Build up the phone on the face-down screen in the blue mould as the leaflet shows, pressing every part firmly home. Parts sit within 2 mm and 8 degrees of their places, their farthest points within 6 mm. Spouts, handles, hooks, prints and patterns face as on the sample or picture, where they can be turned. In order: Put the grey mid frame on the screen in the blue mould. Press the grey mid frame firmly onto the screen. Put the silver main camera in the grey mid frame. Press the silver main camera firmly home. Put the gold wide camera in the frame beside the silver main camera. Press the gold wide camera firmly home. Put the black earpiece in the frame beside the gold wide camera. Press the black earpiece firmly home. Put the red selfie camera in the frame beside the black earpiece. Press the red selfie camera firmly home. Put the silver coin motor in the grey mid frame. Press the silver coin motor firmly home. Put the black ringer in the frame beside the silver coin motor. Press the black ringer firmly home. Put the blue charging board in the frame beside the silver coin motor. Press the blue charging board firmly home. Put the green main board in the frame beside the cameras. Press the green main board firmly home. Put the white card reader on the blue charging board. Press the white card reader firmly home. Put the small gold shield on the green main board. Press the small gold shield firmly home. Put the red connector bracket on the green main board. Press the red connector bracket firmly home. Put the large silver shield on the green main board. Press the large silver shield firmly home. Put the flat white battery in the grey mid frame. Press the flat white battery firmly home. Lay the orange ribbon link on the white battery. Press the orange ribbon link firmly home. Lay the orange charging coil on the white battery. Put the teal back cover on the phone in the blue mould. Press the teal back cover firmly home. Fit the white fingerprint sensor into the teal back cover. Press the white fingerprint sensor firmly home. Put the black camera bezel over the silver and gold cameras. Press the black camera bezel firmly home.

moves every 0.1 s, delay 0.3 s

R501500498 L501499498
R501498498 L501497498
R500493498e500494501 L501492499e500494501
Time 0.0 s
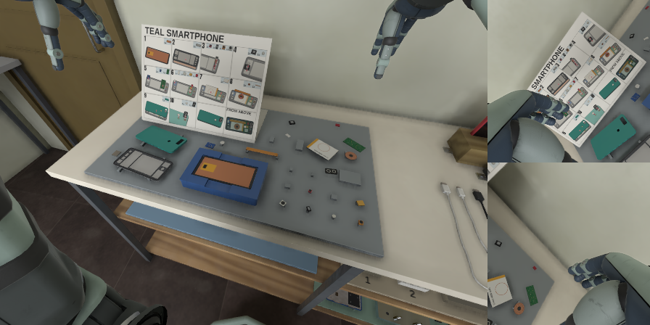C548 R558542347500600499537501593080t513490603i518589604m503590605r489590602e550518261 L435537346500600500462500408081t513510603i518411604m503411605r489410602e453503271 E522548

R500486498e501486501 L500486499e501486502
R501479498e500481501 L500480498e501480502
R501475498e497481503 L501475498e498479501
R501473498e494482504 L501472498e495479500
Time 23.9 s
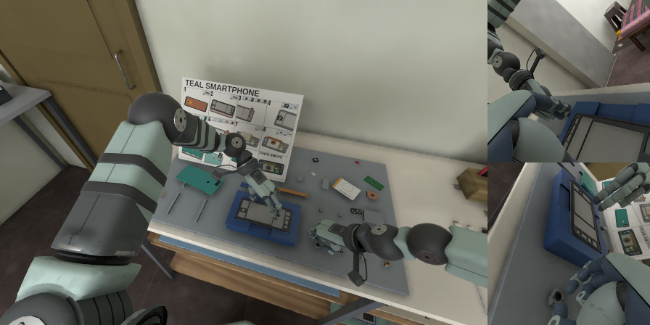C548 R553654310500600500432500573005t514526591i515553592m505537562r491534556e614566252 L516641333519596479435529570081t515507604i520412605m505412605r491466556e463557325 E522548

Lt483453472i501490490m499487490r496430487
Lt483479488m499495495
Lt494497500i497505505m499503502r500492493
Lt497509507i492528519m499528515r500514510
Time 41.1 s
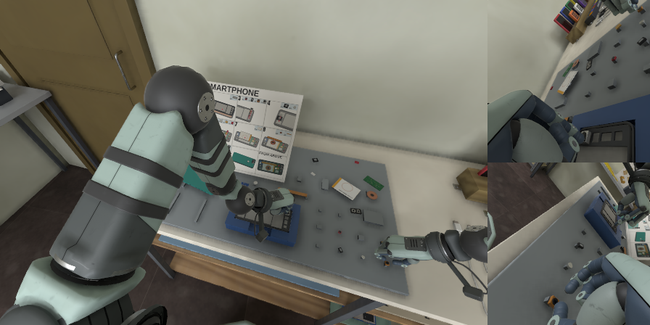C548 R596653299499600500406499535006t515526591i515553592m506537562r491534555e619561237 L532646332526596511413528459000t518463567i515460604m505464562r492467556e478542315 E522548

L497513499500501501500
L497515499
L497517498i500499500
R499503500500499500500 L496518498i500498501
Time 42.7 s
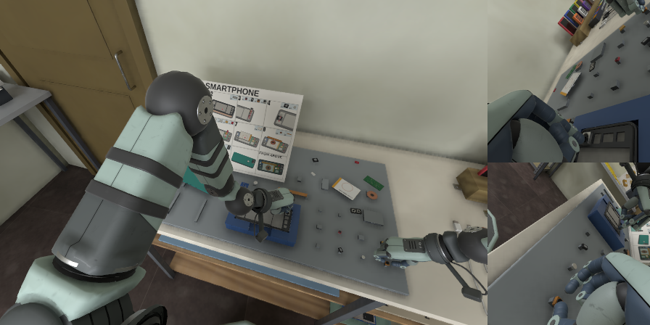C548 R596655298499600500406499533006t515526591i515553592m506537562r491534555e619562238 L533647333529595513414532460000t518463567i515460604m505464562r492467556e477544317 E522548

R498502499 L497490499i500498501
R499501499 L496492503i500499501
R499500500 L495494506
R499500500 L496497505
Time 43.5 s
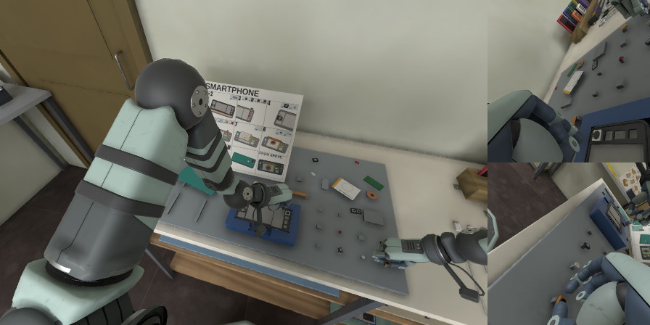C548 R595656298499600500406499533006t515526591i515553592m506537562r491534555e619563238 L531643334526596512413529460000t518463567i515460604m505464562r492467556e476539314 E522548

hold
Rt500503500i500496500
Rt500505500i501495500
Ri501495500
Ri501494500
Rt500498499i500499499
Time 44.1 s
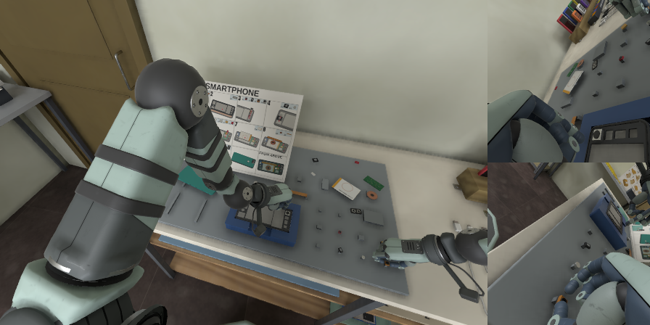C548 R595656298499600500406499533003t515528591i515551592m506537562r491534555e619563238 L531643334526596512413529460000t518463567i515460604m505464562r492467556e476539314 E522548

Rt500501498i500497497m500500499r500500499
Rt500503497i500497497m500500497r500500497
Rt501504498
Rm500500497
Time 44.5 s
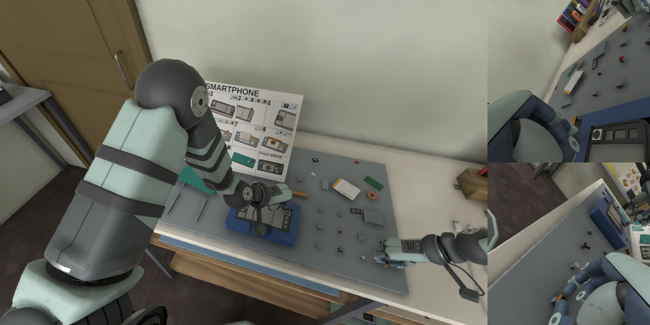C548 R595656298499600500406499533001t515529591i516548592m506537562r491534555e619563239 L531643334526596512413529460000t518463567i515460604m505464562r492467556e476539314 E522548

Rm500500497r500500498
Rr500500498
Rm500500497r500500498
hold
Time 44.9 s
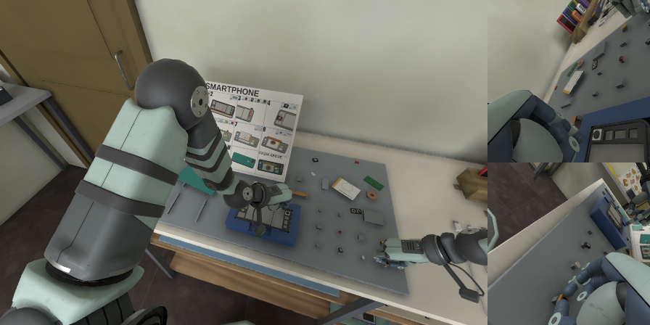C548 R595656298499600500406499533001t515529590i515548591m506537559r491534552e619563238 L531643334526596512413528460000t518463567i515460604m505464562r492467556e476539314 E522548

R499497499m500500498r500501498 L496497499500501501500
R498493499 L491491498500502502500
R495489501 L483487496499502504500
R490485504 L471487492498504506500
R480484508 L460490489497506508500
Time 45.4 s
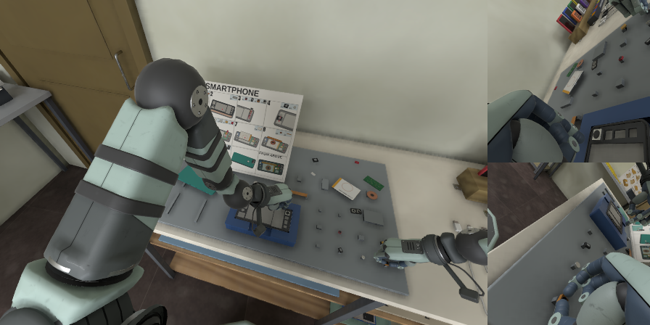C548 R595656298499600500406499533001t515529590i515548591m506537555r491534550e619562238 L530643334525596512413528460000t518463567i515460604m505464562r492467556e476539314 E522548

R469485514 L452493488496507510500
R460487518500501500500 L450497488495507511500
R455490520 L455501489495506510500
R453493521 L464504491497505508500
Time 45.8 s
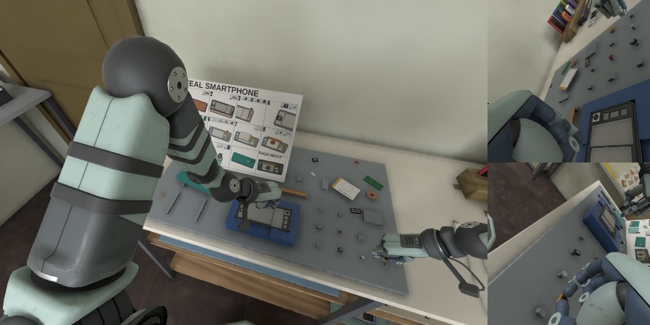C548 R591651300499600500406499533001t515529590i515548591m506537555r491535549e618559239 L519638331517598508408519465000t518463567i515460604m505464562r492467556e469531311 E522548

R452494522e485504530 L475507493498504505500
R452496522 L485506495498502503500
R451497522 L493504497
R452498522
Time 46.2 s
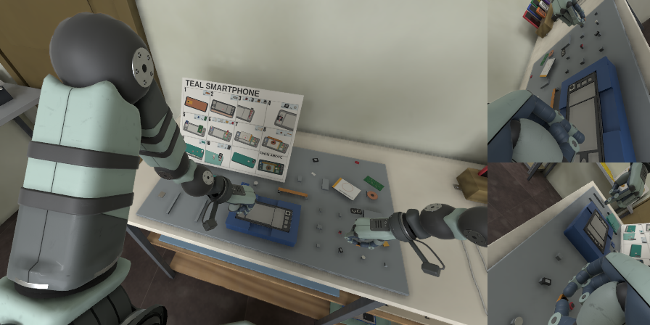C548 R573647309499600500406499534001t515529590i515548591m506537555r491535549e614557248 L500638326504600501404504473000t518463567i515460604m505464562r492467556e462526309 E522548

R452500521
R454502520500501500500
R458503518
R467504515
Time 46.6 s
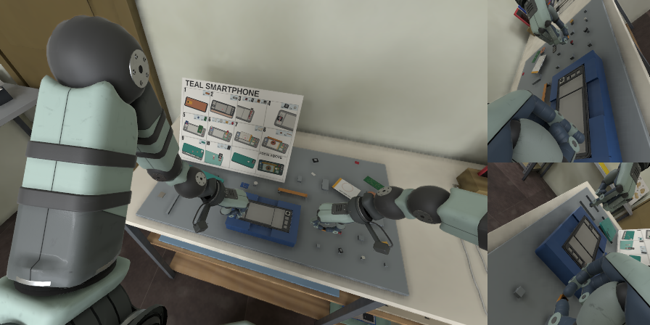C548 R552646319499600500406499534001t515529590i515548591m506537555r491535549e606559261 L496640325501600500403501475000t518463567i515460604m505464562r492467556e461527309 E522548

R477506511e484512515 L500499499
R486506507
R494504501
hold
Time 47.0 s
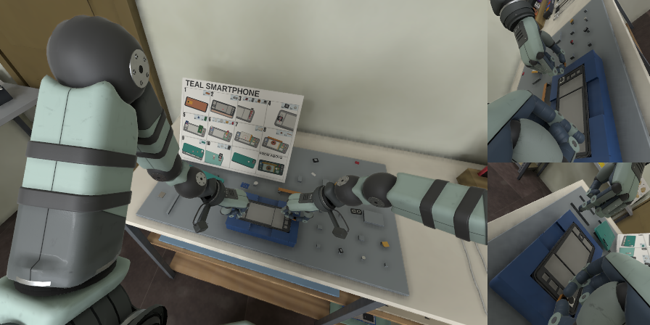C548 R535647327500600499406500535001t515529590i515548591m506537555r491535549e595561272 L496640325501600500403501475000t518463567i515460604m505464562r492467556e461527309 E522548

hold
hold
hold
hold
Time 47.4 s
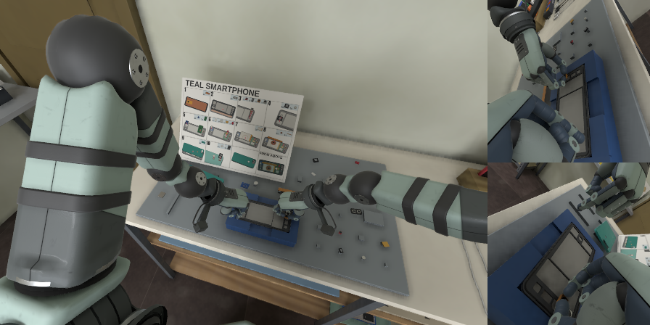C548 R531649329499600500406500535001t515529590i515548591m506537555r491535549e592563275 L496640325501600500403501475000t518463567i515460604m505464562r492467556e461527309 E522548

R502500499
L501500499
R501499498
R500499498
hold
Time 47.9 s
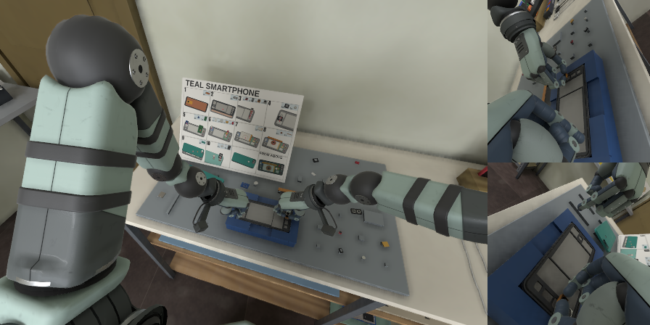C548 R531649329499600500406499535001t515529590i515548591m506537555r491535549e592563274 L496640325501600500403501475000t518463567i515460604m505464562r492467556e461527309 E522548

hold
R500500499502497500500
R501501499503493499500
hold
R500500499501498499500
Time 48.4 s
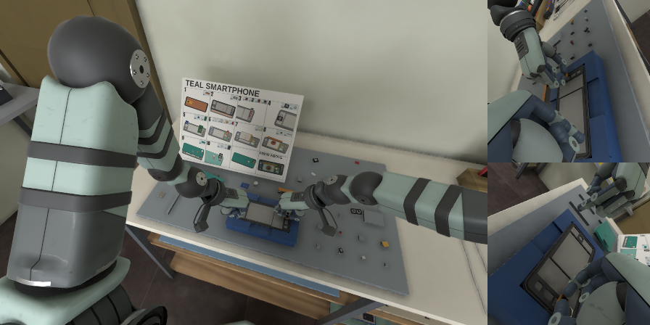C548 R531649328499600500406499535001t515529590i515548591m506537555r491535549e592563274 L497640325501600500403501475000t518463567i515460604m505464562r492467556e461527309 E522548

R500501499
R500502499
R500503499
hold
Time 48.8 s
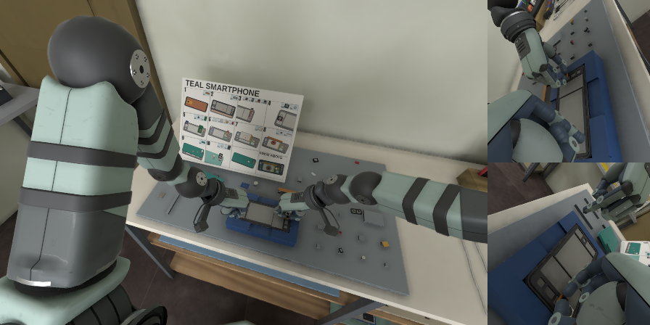C548 R532650329500600502404500528001t515529590i515548591m506537555r491535549e592563275 L497640325501600500403501475000t518463567i515460604m505464562r492467556e461527309 E522548

R500501499
hold
hold
Rt500504499i501498500r500501499
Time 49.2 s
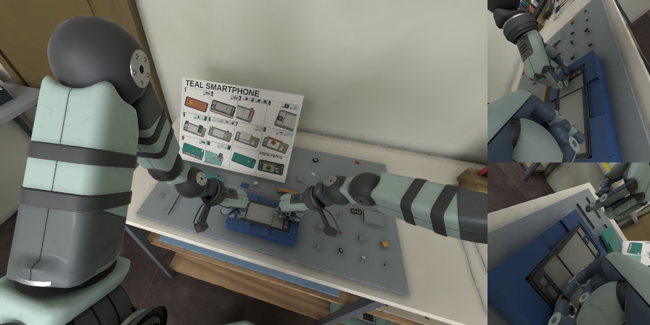C548 R532651329501600503404500528001t515529590i515548591m506537555r491535549e592564275 L497640325501600500403501475000t518463567i515460604m505464562r492467556e461527309 E522548

Rt500501500i500499500r500501500
Rt500499500i500501500r500499500
Rr500499501
Rt500498500
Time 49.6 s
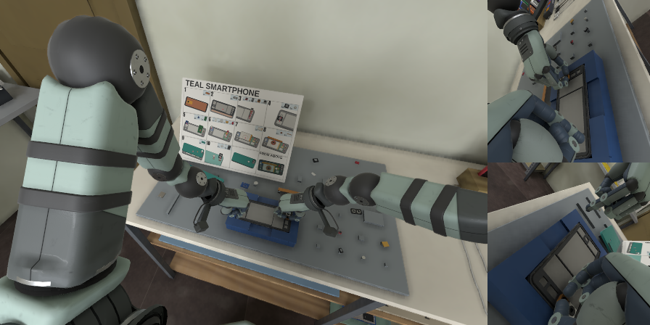C548 R532651329501600503404500528001t515529590i515548591m506537555r491535548e592564275 L497640325501600500403501475000t518463567i515460604m505464562r492467556e461527309 E522548

Rt500498500i500502500
Ri499503500m500500503r500500502
Rm500500505r500499504
Rm500500505r500499505
Ri500501500m500500504
Rr500500502
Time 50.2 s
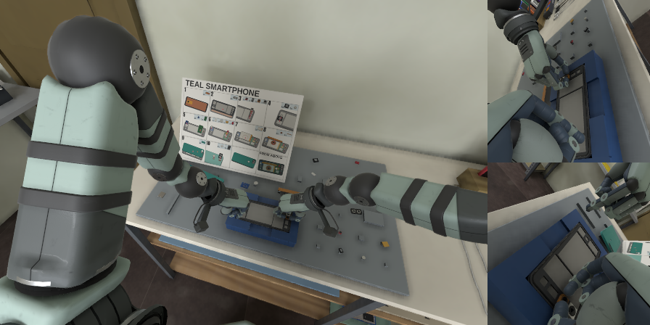C548 R532651329501600503404500528004t515527590i515550591m506537555r491535549e591564275 L497640325501600500403501475000t518463567i515460604m505464562r492467556e461527309 E522548

Rm500500502r500500501
Rr500500501
hold
R500495498
R502491497500499500500 L500499499
R510490493500497500500 L506496499501500499500
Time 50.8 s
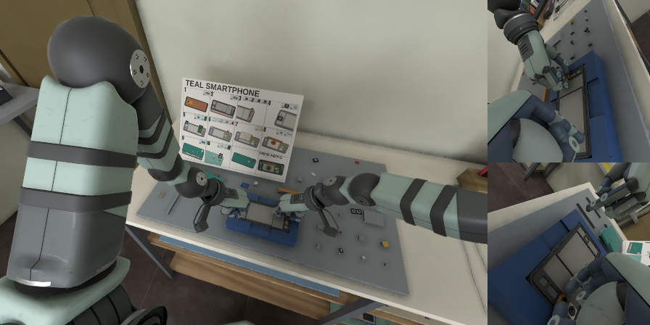C548 R532651329501600503404500528005t515526590i515552591m506536562r492534555e591564275 L497640325501600500403501475000t518463567i515460604m505464562r492467556e461527309 E522548

R519491487500494500500i500501500 L514493500501500497500
R530494481500491501500 L526493501502501495500
R539497476499488501500 L536496503503501493500
R545502472499485500500 L545500504503500490500
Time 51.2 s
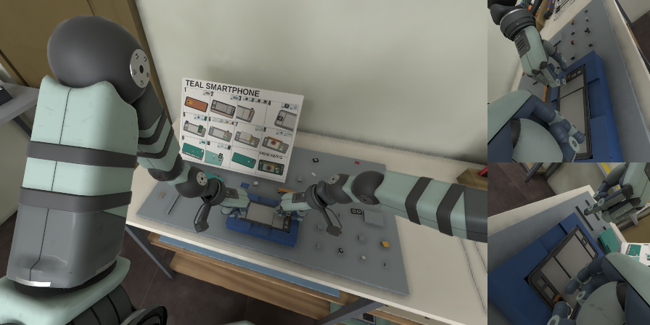C548 R533649328501600503404500527005t515526590i515552591m506536562r491534555e593562273 L497640325501600500403501475000t518463567i515460604m505464562r492467556e462527309 E522548

R545505472499484500500e515496484 L549504504503500488500
R541508474498485500500e512500488 L546508503503500489500
R537510477498487500500 L539510503503500490500
R528513482499490500500 L528512502502500493500
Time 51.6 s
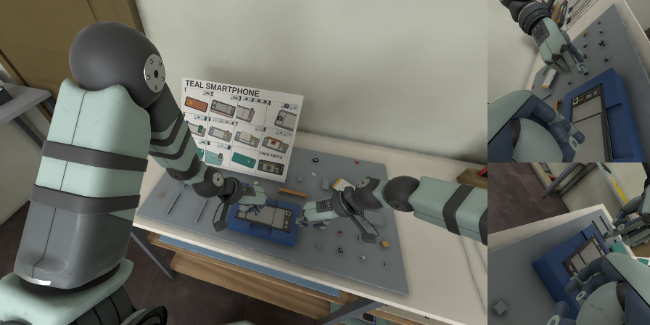C548 R549647318499600502400499509005t515526590i515553591m506537562r491534555e600558266 L512638327512599503404513475000t518463567i515460604m505464562r492467556e466529311 E522548

R517514488500493500500 L516513501502500496500
R507509494 L506508500501500498500
R501503498
L498499499500500499500
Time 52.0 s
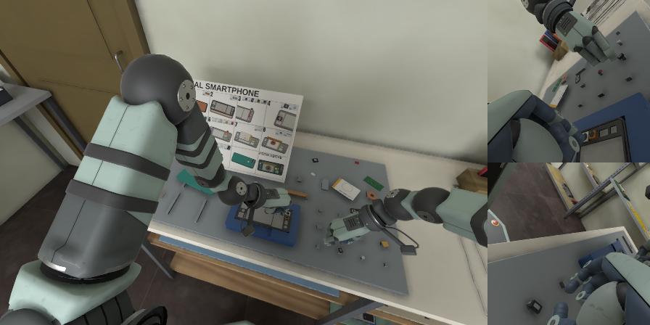C548 R565652309498600500401498490006t515526590i515553591m506537562r491534555e604558262 L530643328526596506407526476000t518463567i515460604m505464562r492467556e472539315 E522548

hold
hold
hold
hold
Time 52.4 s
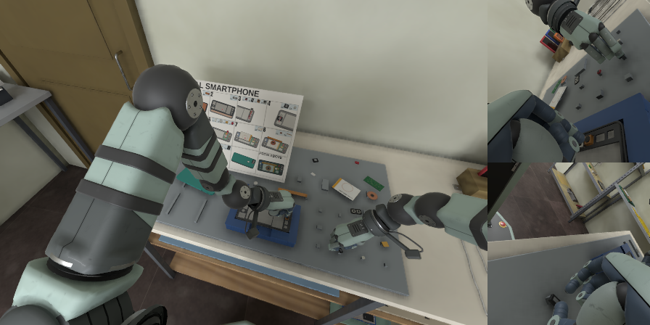C548 R567654307498600500401498487006t515526590i515553591m506537562r491534555e605559262 L532645329528596507407529476000t518463567i515460604m505464562r492467556e473542317 E522548

hold
R498499500
hold
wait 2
L500502499
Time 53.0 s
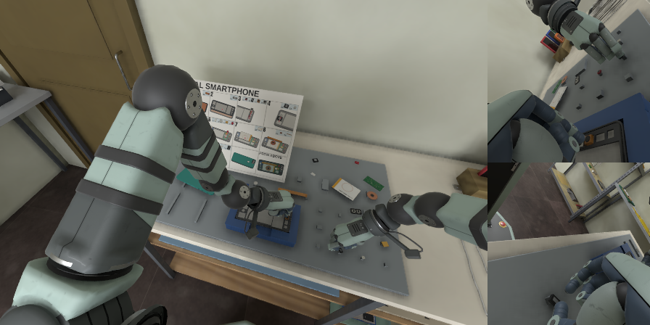C548 R567654307498600500401498487006t515526590i515553591m506537562r491534555e605559262 L531645329528596507407529476000t518463567i515460604m505464562r492467556e473542317 E522548

L500505499500501500500
L500507499
L499507499
L499507499i500501500
L498509499i500501500
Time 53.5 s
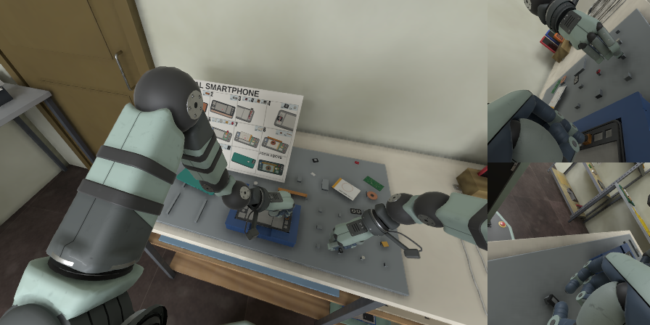C548 R566654308498600500401498487006t515526590i515553591m506537562r491534555e605559262 L532646329528596507407529477000t518463567i515460604m505464562r492467556e473544317 E522548

L498511499i499500500
L498513499i499498501
L497514499
R500500500 L497516499
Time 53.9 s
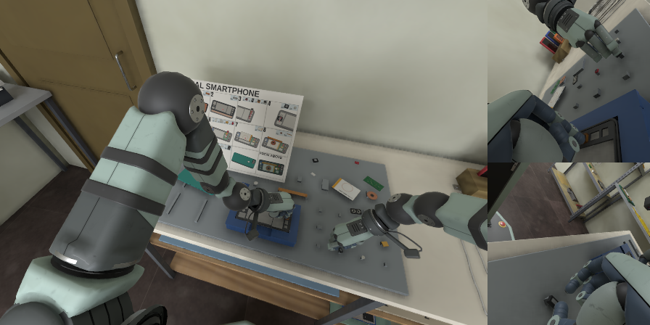C548 R567654308498600500401498487006t515526590i515553591m506537562r491534555e605559263 L532647329529595507407530477000t518463567i515461604m505464562r492467556e474546319 E522548

R501502499499499500500 L497517499
R501504498499499499500 L497518499i499497501
R501503499
hold
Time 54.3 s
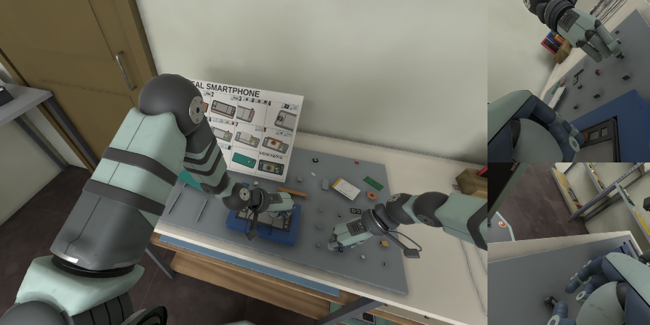C547 R567654308498600500401498487006t515526590i515553591m506537562r491534555e605559264 L533647330530595507408531477000t517463567i515462604m505464562r492467556e474547320 E522548

L498519499i499497501
Li499496501
hold
Li499497501
R501501501 Li499497501
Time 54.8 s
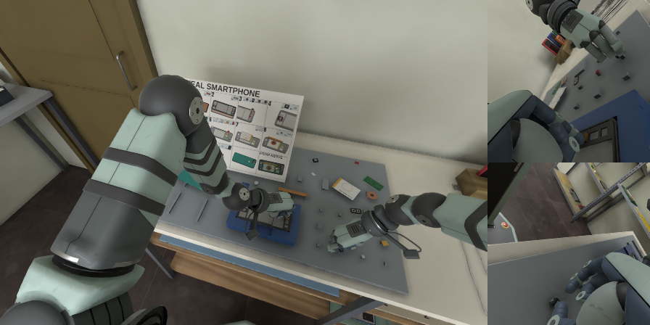C547 R567655308499600500401499486006t515526590i515553591m506537562r491534555e605560264 L533647330531595507408532477000t517463567i515462604m505464562r492467556e474547321 E522548

R502501502
hold
Li499496501
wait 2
L497513499
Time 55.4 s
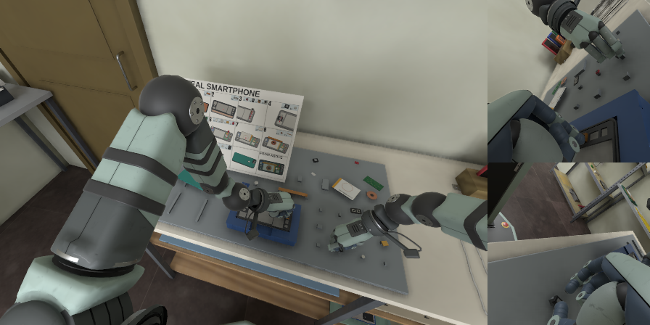C547 R568656308499600499401499486006t515526590i515553591m506537562r491534555e605560265 L533647330531595507408532477000t517463567i515462604m505464562r492467556e474547321 E522548

L498507499i499495502
L499502499i499495502
L499497499i499494502
R499501499 L499493500i499493502
R499502498 L499489500i500498500
R499502498 L497491503i500503499
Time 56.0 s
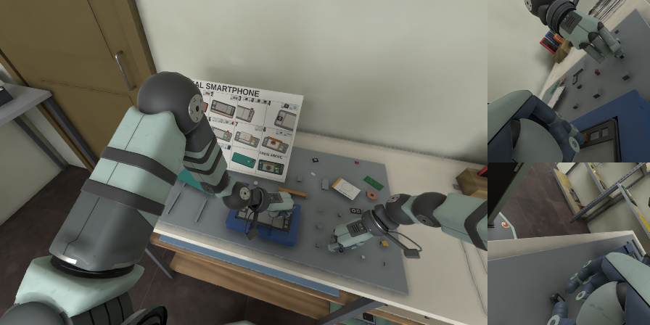C548 R567656308499600499401499486006t515526590i515553591m506537562r491534555e604560263 L532647329529596506407529477000t517463567i515461604m505464562r492467556e473545319 E522548

R499502498 L496494506i500503499
Li500501500
Li500499500
Li500499500
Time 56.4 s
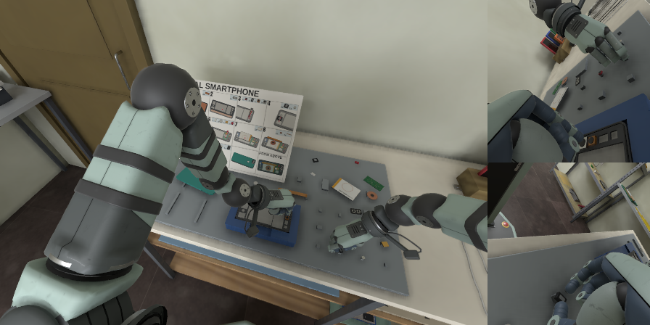C548 R567656307499600499401499487006t515526590i515553591m506537562r491534555e604560263 L532644329528596507407529477000t518463567i514459605m505464562r492467556e473542317 E522548

hold
hold
hold
R498499499
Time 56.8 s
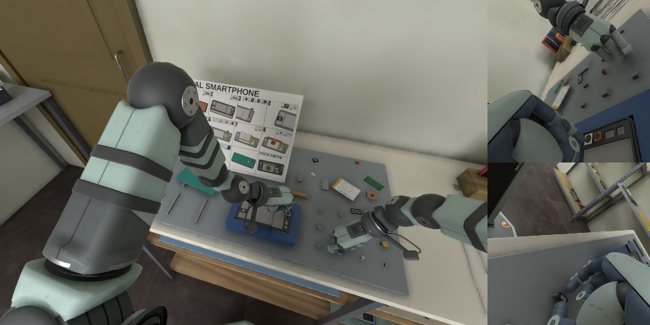C548 R567657307499600499401499486006t515526590i515553591m506537562r491534555e604560263 L531643331528596507407529477000t518463567i515460604m505464562r492467556e472541317 E522548

R497499498
hold
hold
hold
Rt500504500i500496500
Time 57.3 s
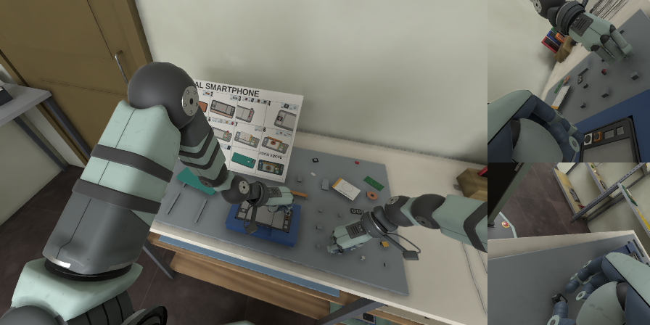C548 R567657307499600499401499486006t515526590i515553591m506537562r491534555e604560263 L531643331528596507407529477000t518463567i515460604m505464562r492467556e472541317 E522548

hold
Rt500504500i501495500
Ri501495500
Rt500502500i501495500
Rt499500500i500497500
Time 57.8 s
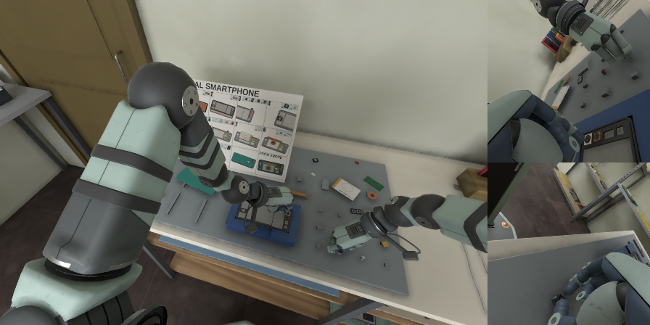C548 R567657307499600499401499486002t515529590i515550591m506537562r491534555e604560263 L531643331528596507407529477000t518463567i515460604m505464562r492467556e472541317 E522548

Rt500501499i500498499
Rt500503497i500497497m500500497r500500498
Rt501503498
Rt501505498i501496498r500500497
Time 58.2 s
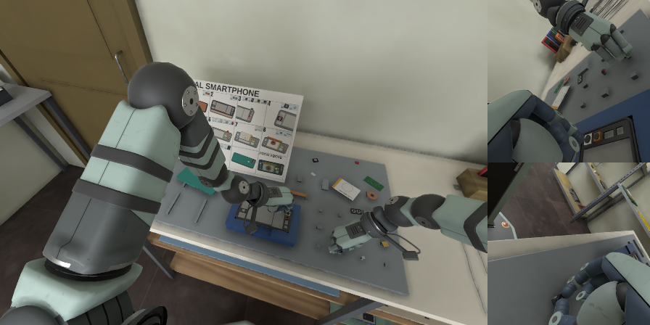C548 R567657307499600499401499486000t514530591i516546592m506537562r491534555e604560263 L531643331528596507407529477000t518463567i515460604m505464562r492467556e472541317 E522548

Rm500500497
Rr500500498
Rm500500497r500500498
R500497499 L497495499500500501500
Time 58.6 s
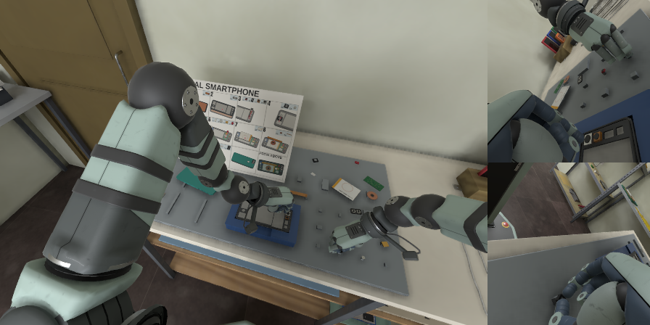C548 R567657307499600499401499486000t515530590i516546592m506537559r492534553e604560263 L531643331528596507407529477000t518463567i515460604m505464562r492467556e472541317 E522548

R499494499m500500498r500501498 L492490498500500502500
R496489500500501500500 L483488495499499504500
R492484502500504500500 L472489492498499507500
R484483507500507500500 L463491489497500510500
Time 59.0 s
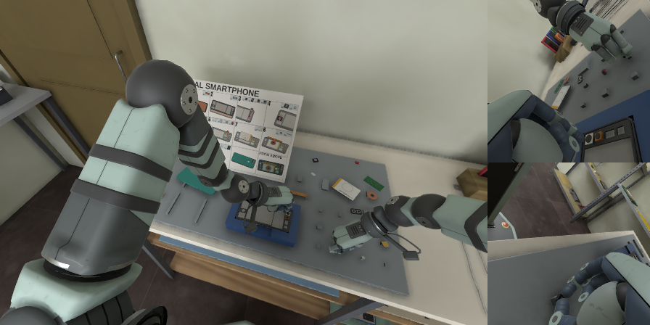C548 R567656306499600499401499486000t515530590i516547592m506537556r492534550e604560263 L530642330527596507407528477000t518463567i515460604m505464562r492467556e472541316 E522548

R475484512500510500500m500501499r500501499 L457494488497499512500
R467488516500513500500 L458498489497499511500
R461491519500515500500e493507510 L462501490497500509500
R458494521500516500500 L471504492498500507500
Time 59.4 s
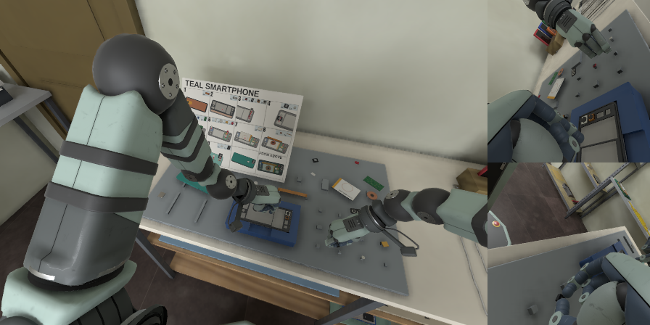C548 R562650309499600499400499494000t515530590i516547592m506537555r491535549e604557262 L517638327515599504404516476000t518463567i515460604m505464562r492467556e468532312 E522548

R458497521500517500500 L481507494498500505500
R461500519501515500500 L490505497499500503500
R465502517501512501500 L496502498
R473504513500509501500
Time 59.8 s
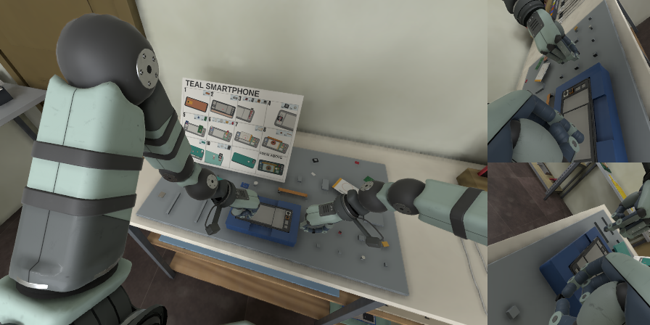C548 R546647318499600499401500516000t515530590i516547592m506538554r491536548e601558265 L503639324503600501403503475000t518463567i515460604m505464562r492467556e465526308 E522548

R482507508500506500500
R491506504501504500500
hold
hold
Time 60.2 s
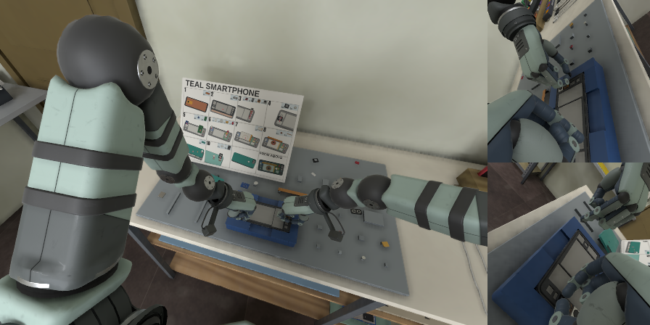C548 R532648324499600499405499533000t515530590i516547592m506538554r491536548e595561272 L501640323501600500403501475000t518463567i515460604m505464562r492467556e464527308 E522548

hold
hold
hold
hold
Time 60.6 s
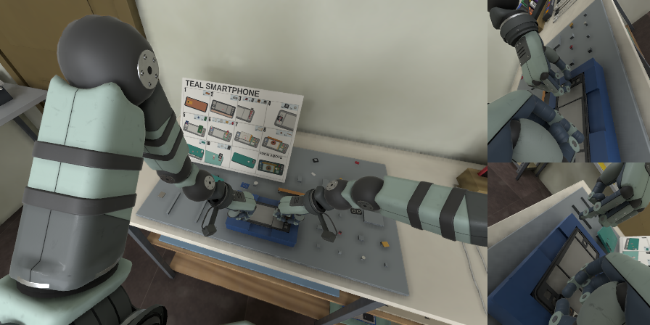C548 R531650325499600500406499535000t515530590i516547592m506538554r491536548e593562274 L501640323501600500403501475000t518463567i515460604m505464562r492467556e464527308 E522548

R501499499
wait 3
R500500499498501500500
R500501499497502500500
R499502499
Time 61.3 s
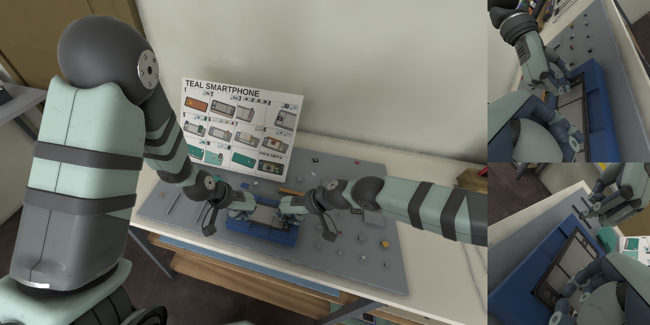C548 R531649325499600500406499535000t515530590i516547592m506538554r491536548e593562273 L501640323501600500403501475000t518463567i515460604m505464562r492467556e464527308 E522548

R500502499
R500502499
R500501499
hold
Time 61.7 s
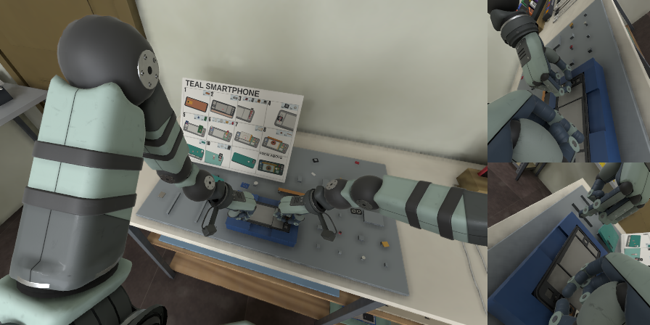C548 R531650325499600497407500536000t515530590i516547592m506538554r491536548e593563274 L501640323501600500403501475000t518463567i515460604m505464562r492467556e464527308 E522548

R500500499
hold
hold
Rt500502499i500498499
Rt500499500i500499500
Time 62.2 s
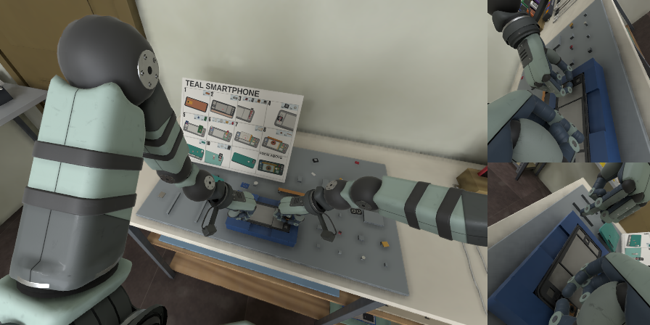C548 R531651325499600497407500536000t515530590i516547592m506538554r491536548e593563274 L501640323501600500403501475000t518463567i515460604m505464562r492467556e464527308 E522548

Ri500501500
Rt500499500
Rt500498500i500502500
Ri500502500
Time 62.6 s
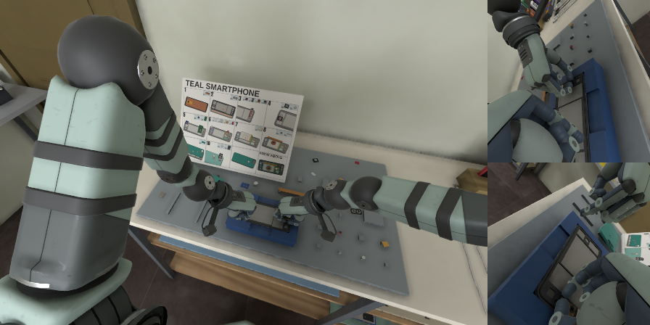C548 R531651325499600497407500536000t515530590i516546592m506538554r491536548e593563274 L501640323501600500403501475000t518463567i515460604m505464562r492467556e464527309 E522548

Rt500497500i500504500
Rt500499500i499504500m500499504r500499503
Rt500499500m500499506r500499504
Rm500499506r500499505
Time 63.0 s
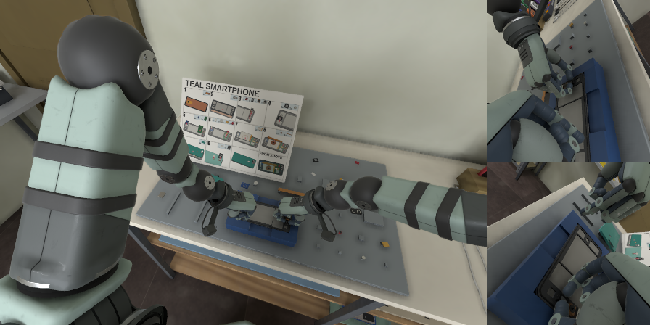C548 R531651325499600497407500536002t515528590i516549592m506538554r491536548e593563274 L501640323501600500403501475000t518463567i515460604m505464562r492467556e464527308 E522548

Rm499500504r500499504
hold
Rm500500502r500500502
hold
